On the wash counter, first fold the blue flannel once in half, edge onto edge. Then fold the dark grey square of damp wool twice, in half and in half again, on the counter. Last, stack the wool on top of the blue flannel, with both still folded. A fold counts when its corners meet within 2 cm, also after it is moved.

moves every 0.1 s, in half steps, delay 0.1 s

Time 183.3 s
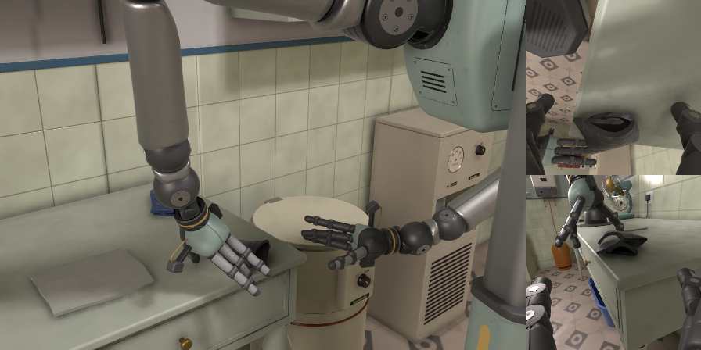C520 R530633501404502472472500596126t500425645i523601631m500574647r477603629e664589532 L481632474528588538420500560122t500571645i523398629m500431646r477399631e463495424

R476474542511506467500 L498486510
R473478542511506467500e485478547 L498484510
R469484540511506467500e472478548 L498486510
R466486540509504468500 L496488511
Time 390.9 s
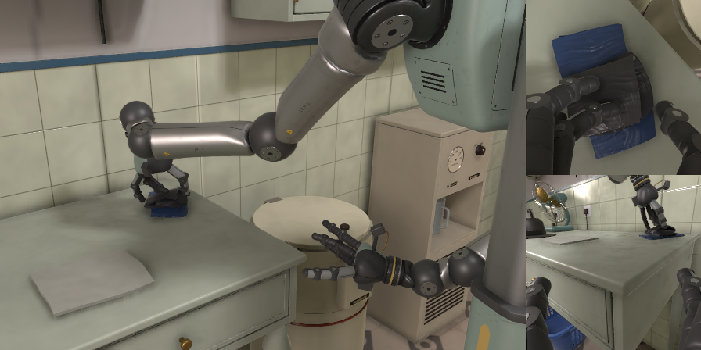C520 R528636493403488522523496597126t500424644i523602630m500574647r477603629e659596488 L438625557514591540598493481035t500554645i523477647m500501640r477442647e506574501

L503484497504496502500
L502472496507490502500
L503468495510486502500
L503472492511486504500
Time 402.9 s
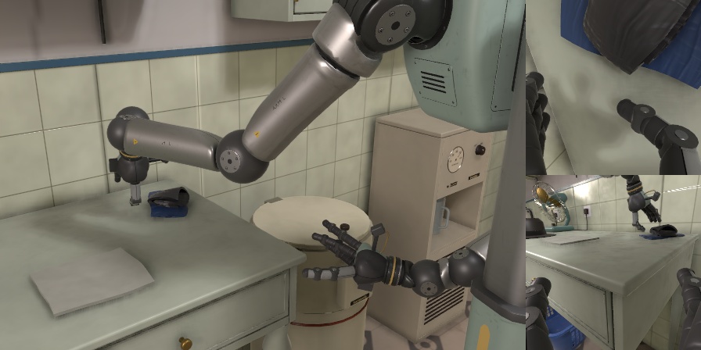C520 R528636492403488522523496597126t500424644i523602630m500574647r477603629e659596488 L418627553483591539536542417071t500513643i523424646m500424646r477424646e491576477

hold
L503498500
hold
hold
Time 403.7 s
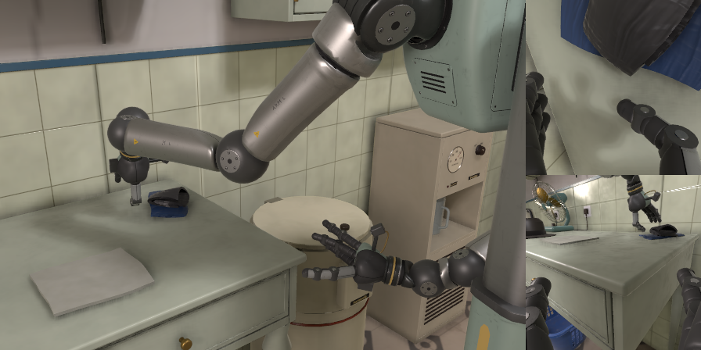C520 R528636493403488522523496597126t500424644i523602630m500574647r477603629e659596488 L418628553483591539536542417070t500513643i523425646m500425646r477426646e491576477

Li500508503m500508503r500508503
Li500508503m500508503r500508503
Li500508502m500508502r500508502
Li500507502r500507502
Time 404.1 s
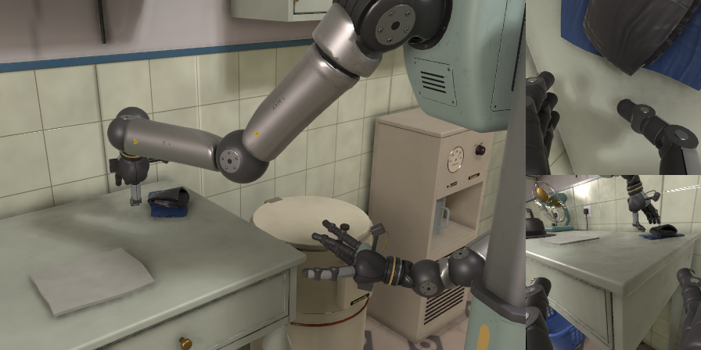C520 R528636493403488522523496597126t500424644i523602630m500574647r477603629e659596488 L418628553483591539536543417059t500513643i523435650m500436650r477436650e491576477

Lt500501501i500505501m500504501r500505501
Li500504501m500504501r500505501
Lt500502501
Li500503500r500503500
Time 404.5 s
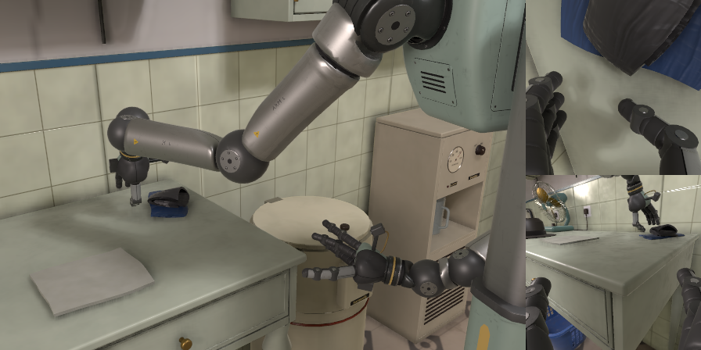C520 R528636493403488522523496597126t500424644i523602630m500574647r477603629e659596488 L418628553483591539536542417056t500515644i523441651m500441651r477442651e491576477

Lt500502501m500502500r500502500
Li500502500r500502500
Li500502500r500502500
L503496497i500503500m500502500r500502500
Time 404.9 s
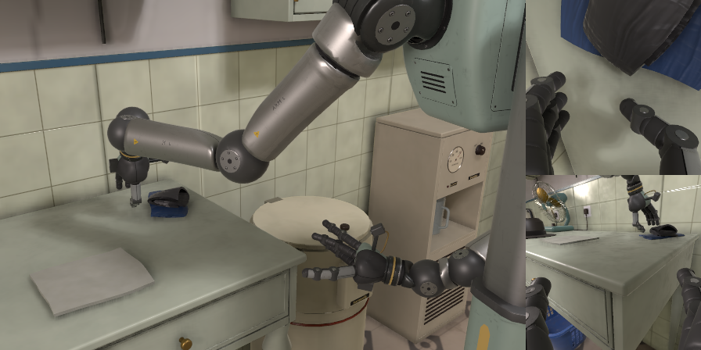C520 R528636493403488522523496597126t500424644i523602630m500574647r477603629e659596488 L418628553483591539536542417055t500516645i523443651m500443651r477444651e491576477

Lr500502500
Li500503500r500502500
Lm500502500r500502500
Li500502500r500502500
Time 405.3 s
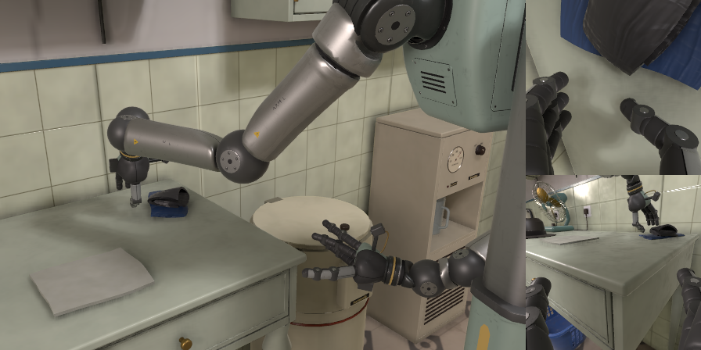C520 R528636493403488522523496597126t500424644i523602630m500574647r477603629e659596488 L418628553483591539536542417054t500516645i523447651m500445651r477446651e491576477

Li500502500r500502500
L500496506494502500500i500502500m500502500r500502500
L496496520485504495500i500502500r500502500
L494496526478506493500i500502500r500502500
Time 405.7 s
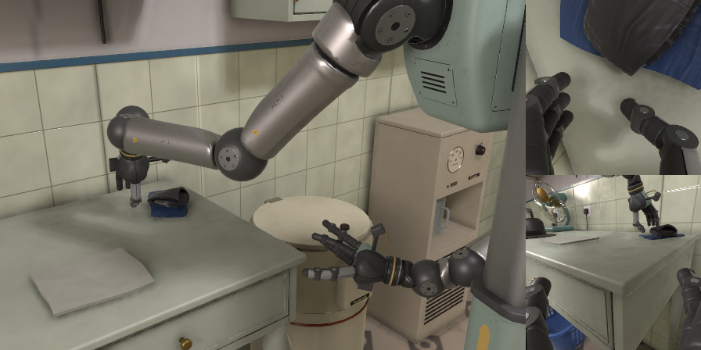C520 R528636492403488522523496597126t500424644i523602630m500574647r477603629e659596488 L418628555486593535535537414052t500517645i523448651m500447651r477449651e488573480

L494496524477506491500m500502500
L499498520477506491500i500502500r500502500
L500496516477506491500
L503496513477506491500
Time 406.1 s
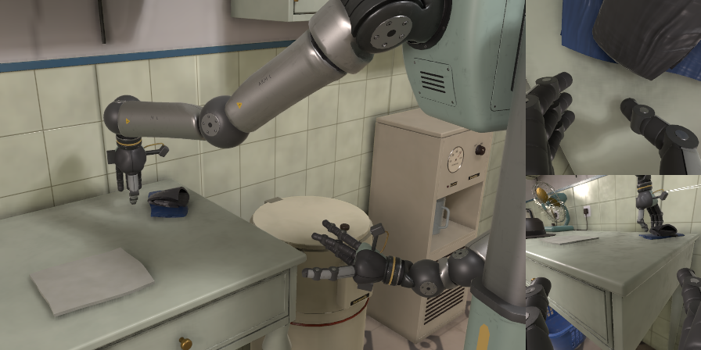C520 R528636493403488522523496597126t500424644i523602630m500574647r477603629e659596488 L417628560493598520533521408051t500517645i523450651m500448651r477450651e483563489

L505496509478504493500i500502499m500501499r500502499
L507498505479504494500
L513498502483504496500i500502499m500502500r500502499
L518498500490502498500i500503499m500503500r500503499
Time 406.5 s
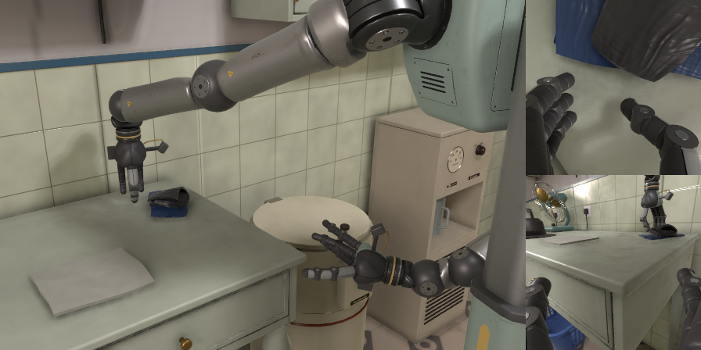C520 R528636493403488522523496597126t500424644i523602630m500574647r477603629e659596488 L418629562499600503530503405049t500517645i523453650m500450650r477453650e478546501

L523500496497498500500
L523500490501492502500i500503499r500503499
L522498486503484500500i500503499m500502499r500503499
L522498483503480500500i500503499r500503499
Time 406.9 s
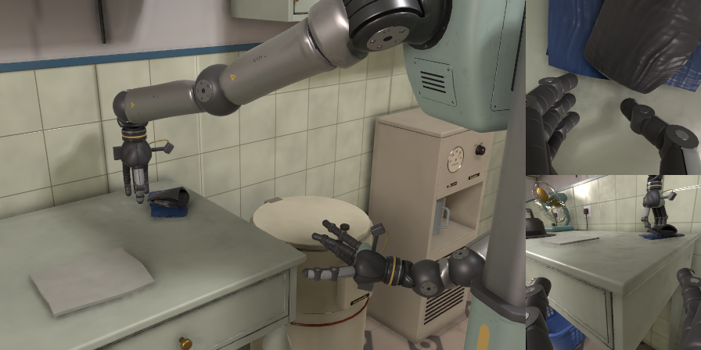C520 R528636492403488522523496597126t500424644i523602630m500574647r477603629e659596488 L422629560499600502536502407046t500517645i523457649m500453650r477457649e480552498

L521498484501480502500i500503499m500502499r500503499
L522498486501478502500i500503499m500503499r500503499
L522496489500478500500i500503499r500503499
L522498489500480500500i500503499m500503499r500503499
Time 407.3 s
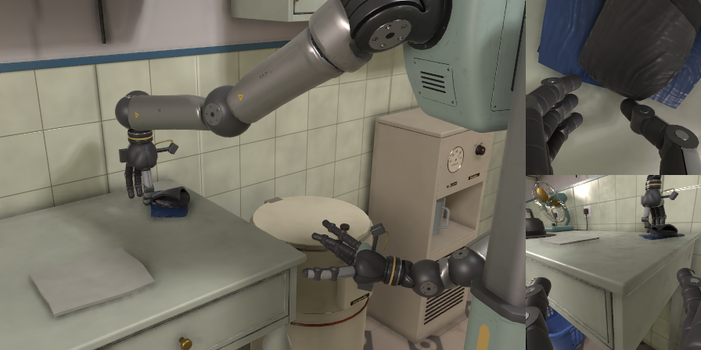C520 R528636493403488522523496597126t500424644i523602630m500574647r477603629e659596488 L426629557498600503550503414043t500517645i523460648m500456649r477461648e485561495

L522498489500480500500i500503499m500503499r500503499
L522498489500478500500m500503499
L522496489500478500500m500503499
L519498491500484500500i500501500m500503499r500501500
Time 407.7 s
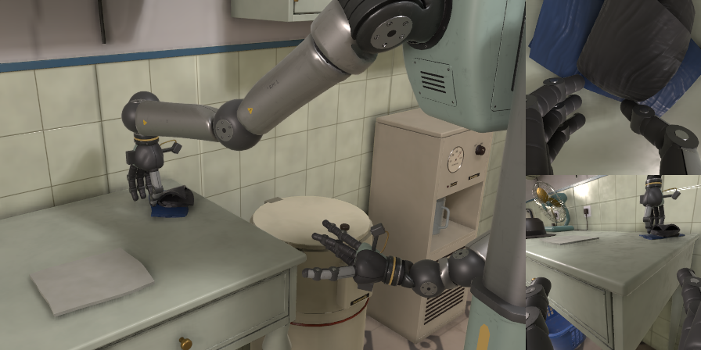C520 R528636493403488522523496597126t500424644i523602630m500574647r477603629e659596488 L429629555498600503562503422039t500517645i523463647m500459648r477463647e489566494

L510496496m500503499
Lm500503499
hold
hold
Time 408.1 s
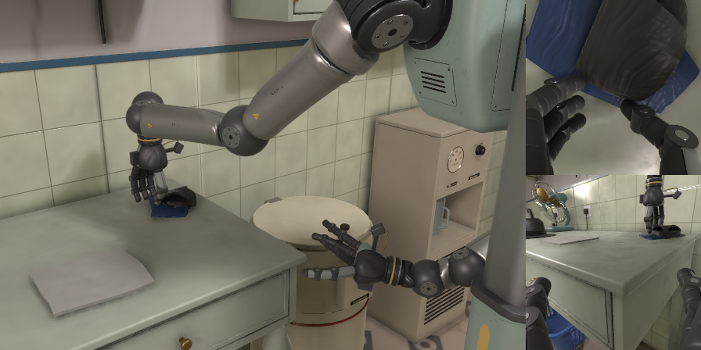C520 R528636493403488522523496597126t500424644i523602630m500574647r477603629e659596488 L431629555498600502566503425036t500517645i523464647m500463647r477464647e492569494

hold
L513496500499494498500
L520496499497486497500
L524498497497484497500
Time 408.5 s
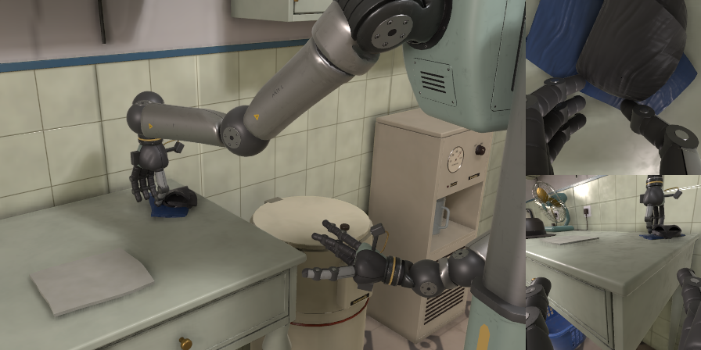C520 R528636493403488522523496597126t500424644i523602630m500574647r477603629e659596488 L433629555499600501570502428035t500517645i523464647m500463647r477464647e493569494

L523498499499484498500
L523498499498484501500
L524498500500484503500
L524500500503484503500
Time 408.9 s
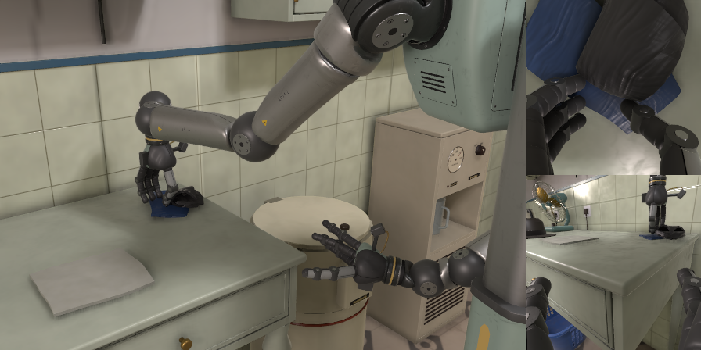C520 R528636493403488522523496597126t500424644i523602630m500574647r477603629e659596488 L437629555499600500578501437035t500517645i523464647m500463647r477464647e498573495

L524500500504484505500
L521500500502484506500
L524500503502484506500
L524500503504486507500
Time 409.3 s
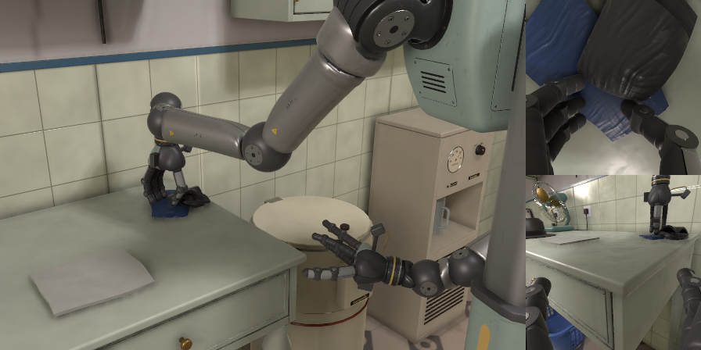C520 R528636493403488522523496597126t500424644i523602630m500574647r477603629e659596488 L442630555495600502585505448035t500517645i523464647m500463647r477464647e504578493

L524502503505486509500
L524504503506484510500
L520502501505486509500
L514500501504492505500
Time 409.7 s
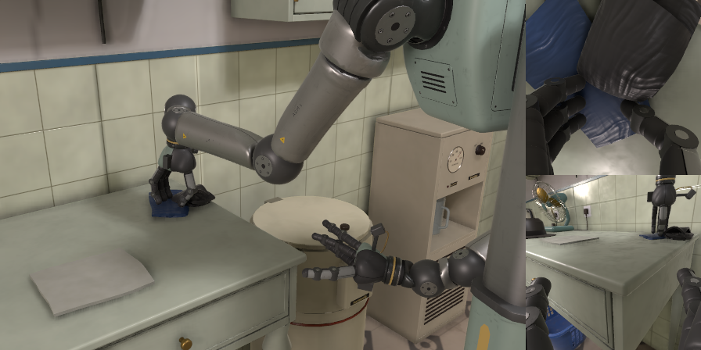C520 R528636493403488522523496597126t500424644i523602630m500574647r477603629e659596488 L446631556488599505590513457035t500517645i523464647m500463647r477464647e508583488

hold
hold
hold
hold
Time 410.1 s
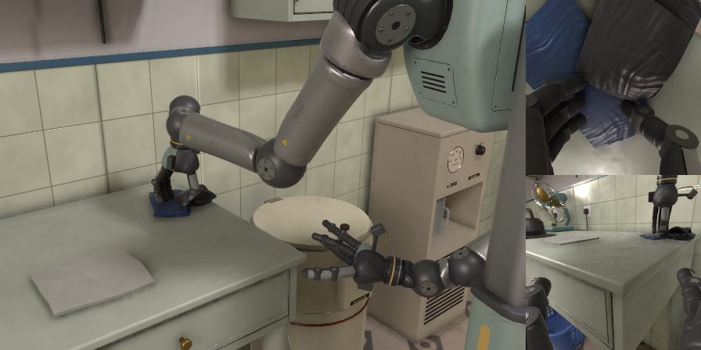C520 R528636493403488522523496597126t500424644i523602630m500574647r477603629e659596488 L446631556487599506590514459035t500516645i523464647m500463647r477464647e509583488

L496478493500506500500
L492460491500512500500
L497450497500520500500
L505450503498524501500
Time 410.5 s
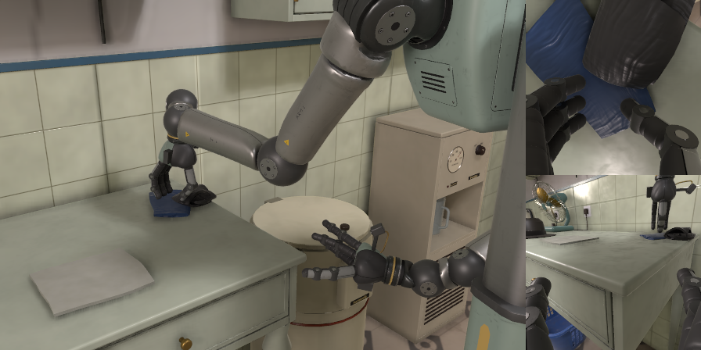C520 R528636493403488522523496597126t500424644i523602630m500574647r477603629e659596488 L445626555488599507587514453035t500516645i523464647m500463647r477464647e510583490

L515460514496522498500e506480537
L522472523496518495500e503478540
L532482531495516494500
L539486535495518494500
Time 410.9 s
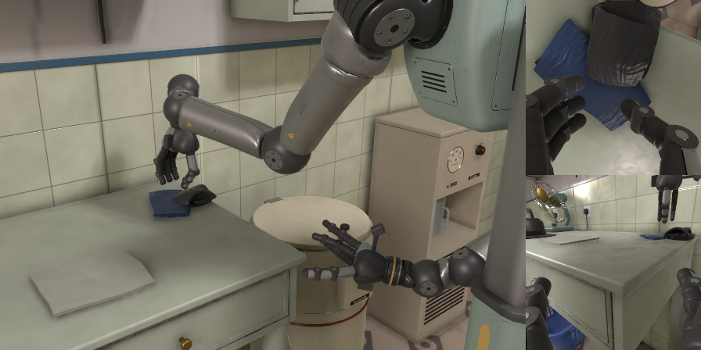C520 R528636493403488522523496597126t500424644i523602630m500574647r477603629e659596488 L449618560492599506578510439035t500516645i523464647m500463647r477464647e512579499

L545486543496518495500
L548488543496518495500
L547490542495516494500
L545494543496518495500
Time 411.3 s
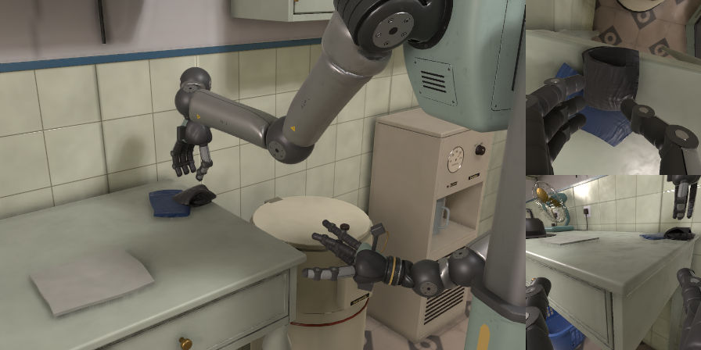C520 R528636493403488522523496597126t500424644i523602630m500574647r477603629e659596488 L459616569496600503569505428035t500516645i523464647m500463647r477464647e515575505

L541502541499522498500
L543510540500526500500
L537520534501526502500
L532530528503528500500
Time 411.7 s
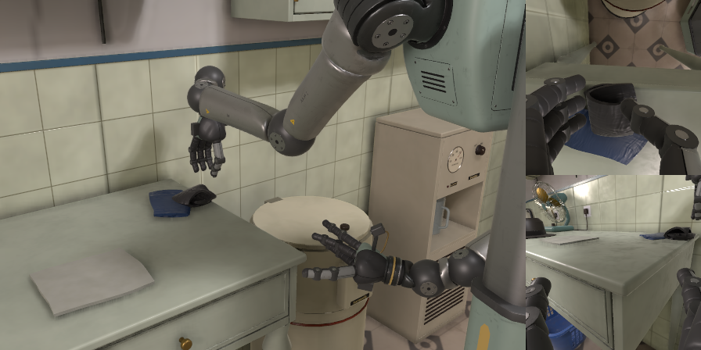C520 R528636493403488522523496597126t500424644i523602630m500574647r477603629e659596488 L467618577497600503557504418035t500516645i523464647m500463647r477464647e515573508

L519538513503522500500
L507542502503514500500
L500548494503510500500
L496550493504506502500
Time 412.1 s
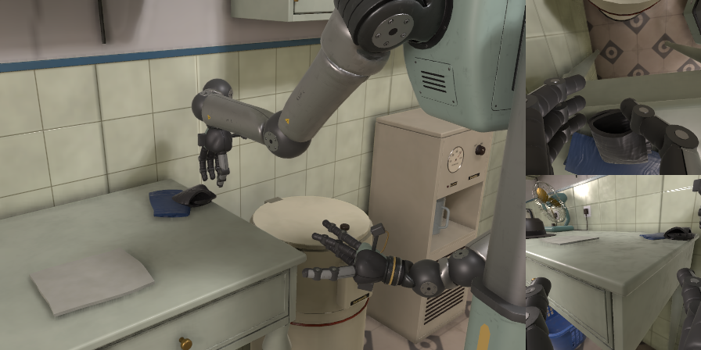C520 R528636493403488522523496597126t500424644i523602630m500574647r477603629e659596488 L470628580497600505544505410035t500516645i523464647m500463647r477464647e512574505

L499534493
hold
hold
hold
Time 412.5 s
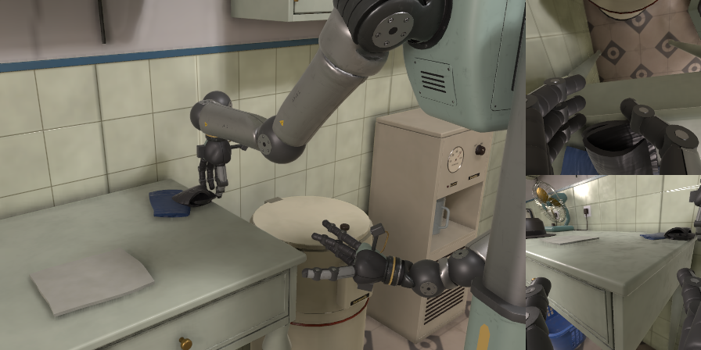C520 R528636493403488522523496597126t500424644i523602630m500574647r477603629e659596488 L469633580497600506543507410035t500516645i523464647m500463647r477464647e510575502

L499496493500502500500
L495496485500504500500
L493496482502508499500
L496496483502512499500e493498498
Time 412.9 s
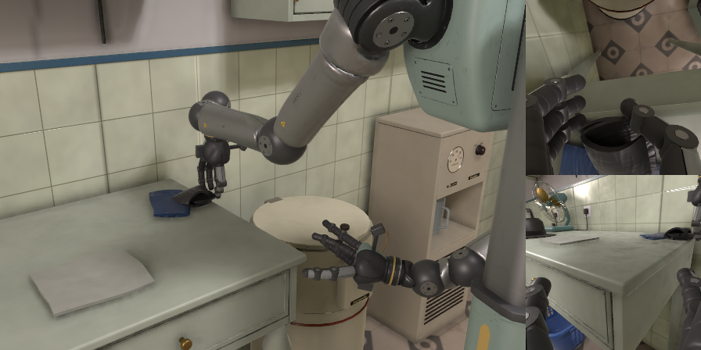C520 R528636493403488522523496597126t500424644i523602630m500574647r477603629e659596488 L468633577497600507540507409035t500516645i523464647m500463647r477464647e510576501

L496496483500512500500
L494496484501512502500
L494498484501512502500
L494498481500512500500
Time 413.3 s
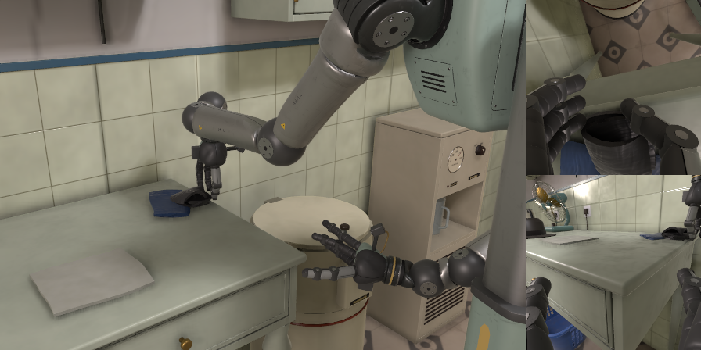C520 R528636493403488522523496597126t500424644i523602630m500574647r477603629e659596488 L466633574498600508531508405035t500516645i523464647m500463647r477464647e510576500

L493496482500512500500
L493496485500512500500
L493496485501514502500
L493496485501512502500
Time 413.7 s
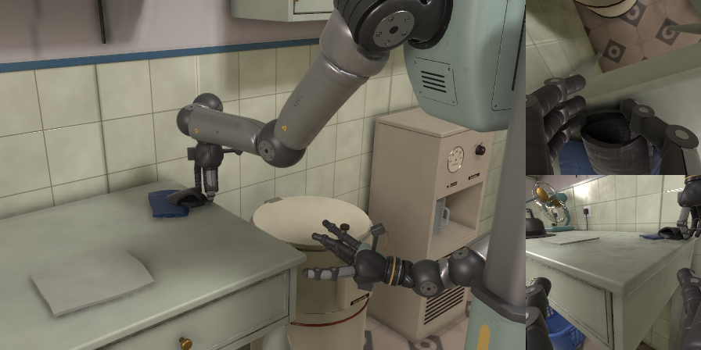C520 R528636493403488522523496597126t500424644i523602630m500574647r477603629e659596488 L464632571498600508522509403035t500516645i523464647m500463647r477464647e510577499

L496498490500506500500
hold
hold
L498496494500506500500e504504499
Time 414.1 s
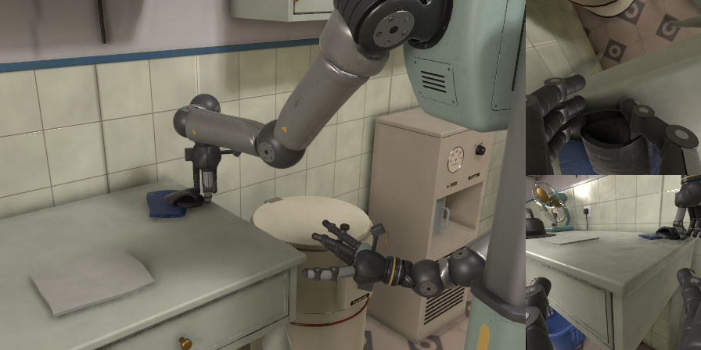C520 R528636493403488522523496597126t500424644i523602630m500574647r477603629e659596488 L463632570498600508519509402035t500516645i523464647m500463647r477464647e510577499

L495496488500510500500e506506498
L494496487500510500500e502504496
L494496487500510500500
L493496485500512500500
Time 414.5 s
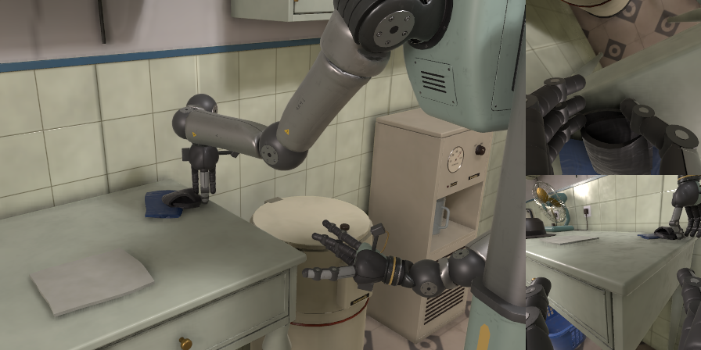C520 R528636492403488522523496597126t500424644i523602630m500574647r477603629e659596488 L461632567499600509512509401035t500516645i523464647m500463647r477464647e511578499

L491496487500512500500
L490496488500510500500e499502496
L491496487500510500500
L492496488500512500500
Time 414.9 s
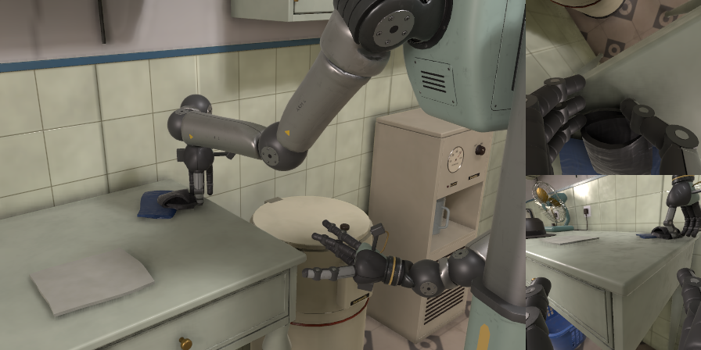C520 R528636493403488522523496597126t500424644i523602630m500574647r477603629e659596488 L459632564500600509503509400035t500516645i523464647m500463647r477464647e511578498

L491496489498512501500
L490496488498510501500
L491496489498510501500
L491494489497512500500e494498500
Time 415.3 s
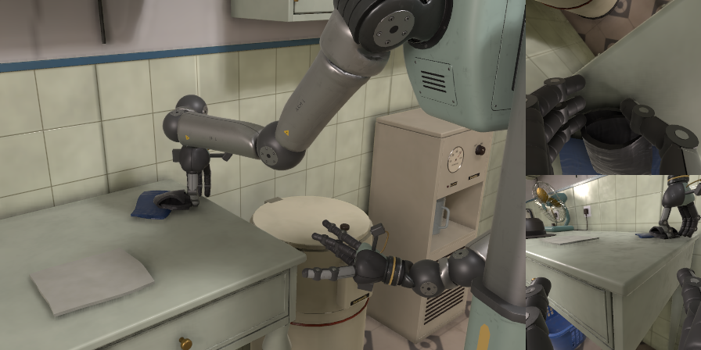C520 R528636493403488522523496597126t500424644i523602630m500574647r477603629e659596488 L456632562500600508495508400035t500516645i523464647m500463647r477464647e509577498

L491494489499510498500e496500498
L495496494500506500500
hold
hold
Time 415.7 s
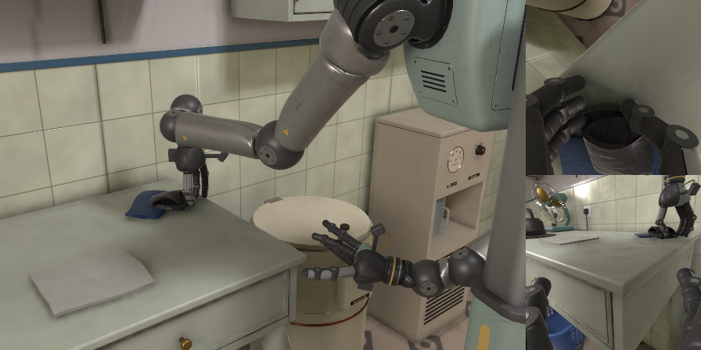C520 R528636493403488522523496597126t500424644i523602630m500574647r477603629e659596488 L455631561501600507489507401035t500516645i523464647m500463647r477464647e509577498

L514482501501494502500
L521466503501486502500
L520458501500478500500
L510456499497470500500
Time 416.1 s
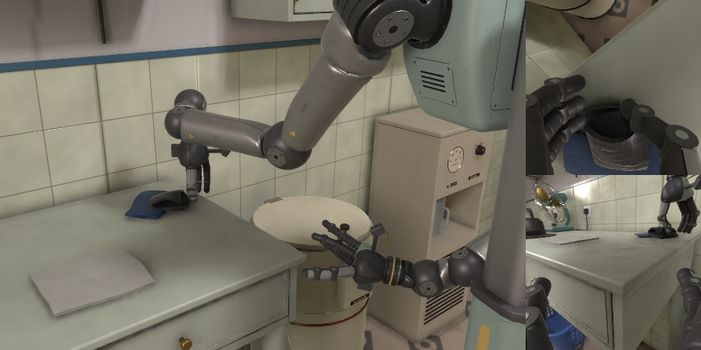C520 R528636493403488522523496597126t500424644i523602630m500574647r477603629e659596488 L457626561500600507499507400035t500516645i523464647m500463647r477464647e515578501

L502458499497468500500
L497462497497466500500
L496466495494466500500
L495470497496468501500
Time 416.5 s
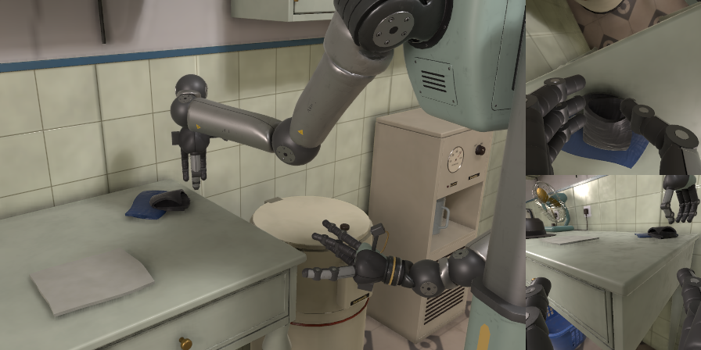C520 R528636493403488522523496597126t500424644i523602630m500574647r477603629e659596488 L457618561499600504524504403035t500516645i523464647m500463647r477464647e517577504

L496480498498480501500
hold
hold
hold
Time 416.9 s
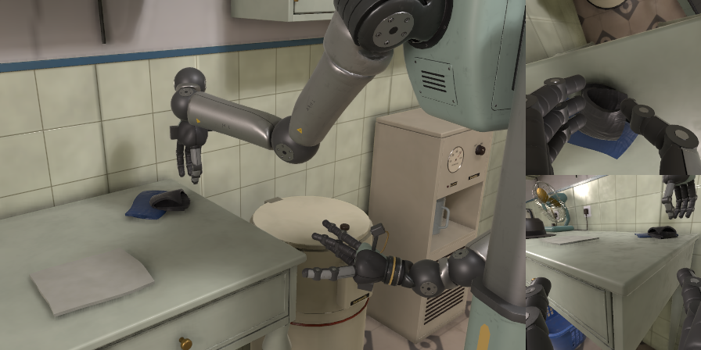C520 R528636493403488522523496597126t500424644i523602630m500574647r477603629e659596488 L456616561498600504533504406035t500516645i523464647m500463647r477464647e517576505

Lt500507500i500492500m500492500r500492500
Lt500512502
Lt500512502i500492500m500492500r500492500
Lt500512502i500492500m500492500r500492500
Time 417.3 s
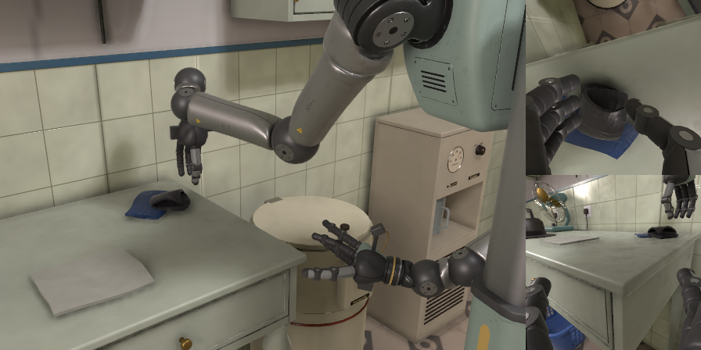C520 R528636493403488522523496597126t500424644i523602630m500574647r477603629e659596488 L456616561498600504533504406051t500525646i523457647m500456647r477457647e517576505

Lt500512501i500492500m500492499r500492500
Lt500512501i500492500m500493500r500492500
Lt500512501i500494500m500495500r500494500
Lt500512500i500495500m500496500r500495500
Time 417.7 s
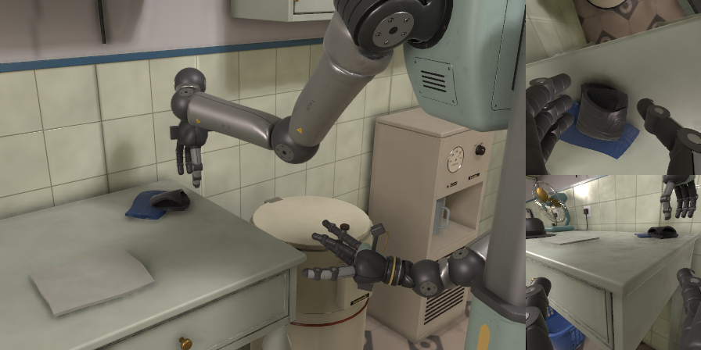C520 R528636493403488522523496597126t500424644i523602630m500574647r477603629e659596488 L456616561498600504533504406069t500536648i523449647m500449647r477449647e517576505

Lt500512499i500496500m500497500r500496500
Lt500510499i500496500m500497500r500496500
Lt500507500i500497500r500497500
Li500497500m500498500r500497500
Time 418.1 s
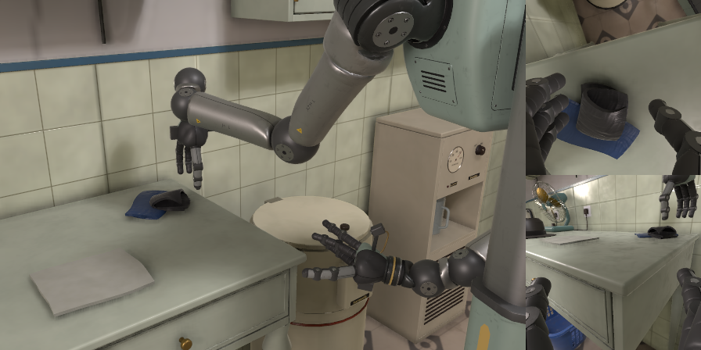C520 R528636493403488522523496597126t500424644i523602630m500574647r477603629e659596488 L456616561498600504533504406085t500548647i523444647m500445647r477444647e517576505

L502496499500498500500t500503500i500497500m500498500r500497500
L493496498500484500500t500503500
L486498496499468498500t500503500i500497500m500498500r500497500
L483498496499462498500
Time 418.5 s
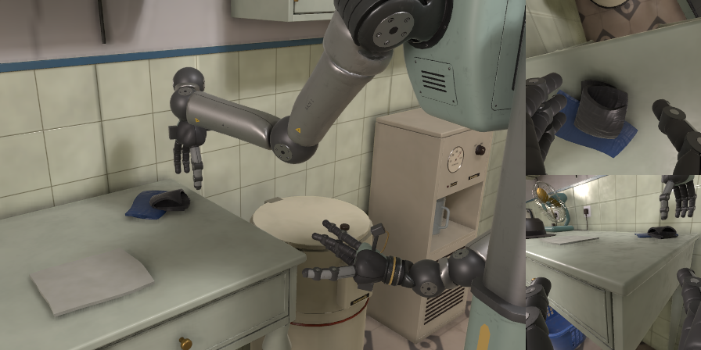C520 R528636493403488522523496597126t500424644i523602630m500574647r477603629e659596488 L454616561499600503544503410091t500552647i523440647m500443647r477440647e515576504

L483498499500462500500t500503500i500498500m500498500r500498500
L483496499500462500500i500498500r500498500
L485496497500462500500t500503500i500498500m500498500r500498500
L483496499500462500500i500498500r500498500
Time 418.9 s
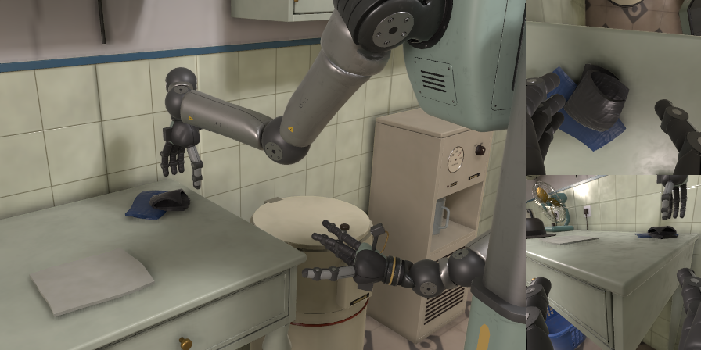C520 R528636493403488522523496597126t500424644i523602630m500574647r477603629e659596488 L450616561499600502568502427095t500555647i523438647m500442647r477438647e511576502

L483498499500462500500t500502500i500498500r500498500
L482496497500462500500t500502500i500498500m500498500r500498500
L483498496500462500500t500502500i500498500r500498500
L483498499500462500500t500502500i500498500r500497500
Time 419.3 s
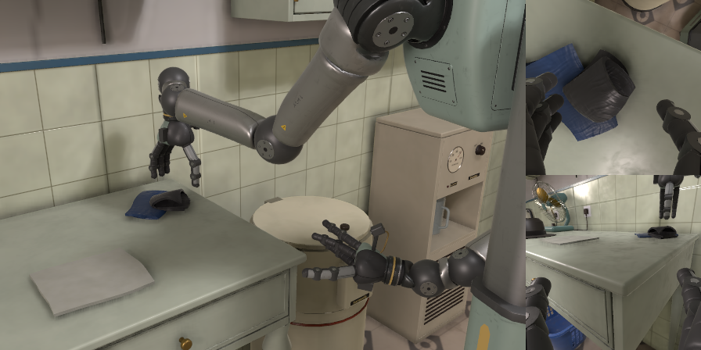C520 R528636493403488522523496597126t500424644i523602630m500574647r477603629e659596488 L446616560499600502584502446098t500556648i523436647m500440647r477436647e508575501

L482496497500462500500t500502500i500498500m500498500
L483496499500462500500t500502500i500498500r500497500
L485498497497462500500t500502500i500497500r500497500
L483496496499462498500t500502500m500498500r500497500
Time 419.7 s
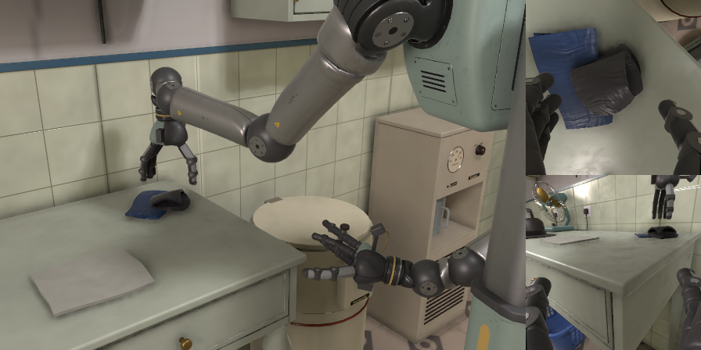C520 R528636493403488522523496597126t500424644i523602630m500574647r477603629e659596488 L441616560500600500597500476103t500559648i523432647m500438647r477432647e504573499

L483496496500462500500t500502500i500497500r500497499
L482496497500464500500t500503500i500497499r500496499
L485498497500466500500t500503500i500497499m500498500
L492496499500478500500t500503500i500497499
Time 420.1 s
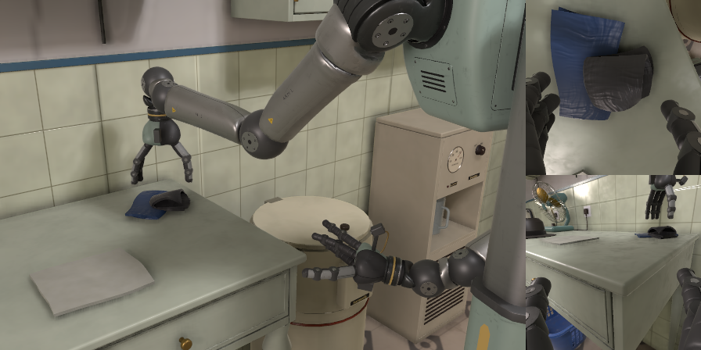C520 R528636493403488522523496597126t500424644i523602630m500574647r477603629e659596488 L437616560501600500600499504108t500562647i523429646m500436647r477427646e501572499

Lt500504499r500497499
Lt500504499i500498500m500498500
Lt500504499i500498500
Li500497499m500500501r500496499
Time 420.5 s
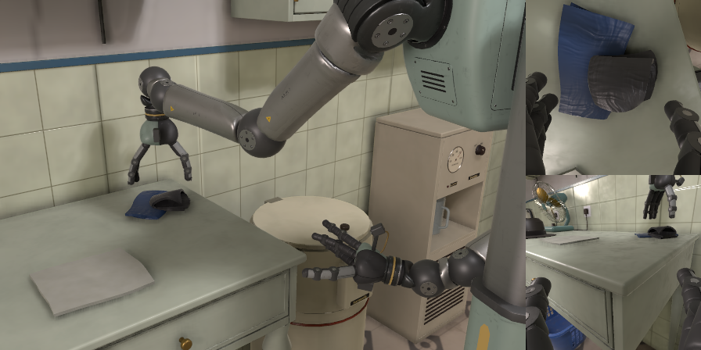C520 R528636493403488522523496597126t500424644i523602630m500574647r477603629e659596488 L436615560501600500600499507114t500566647i523426646m500434647r477425645e500571499

Lt500506498i500492497m500494498r500494497
Lt500507498m500493498r500494497
Li500494497m500493498r500494497
Lt500505499i500495497m500495499r500497499
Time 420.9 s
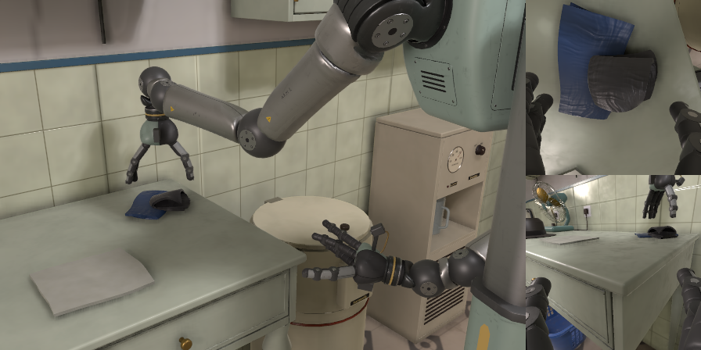C520 R528636493403488522523496597126t500424644i523602630m500574647r477603629e659596488 L436615560501600500600499507126t500572645i523419643m500428645r477418643e500571499

Lt500505499i500496498m500496499r500498499
Lt500505499m500496499r500498499
Lt500506498m500496499r500498499
Lt500507497m500496499
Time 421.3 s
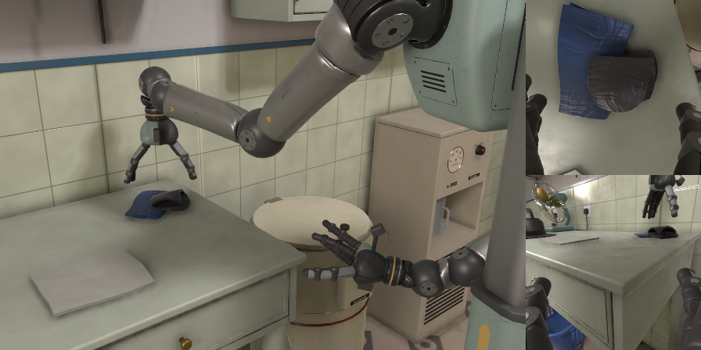C520 R528636493403488522523496597126t500424644i523602630m500574647r477603629e659596488 L436615560501600500600499507126t500577644i523415641m500423644r477416642e500571499

Lt500508496m500496499
Lm500496499
Lm500496498
Lm500496498
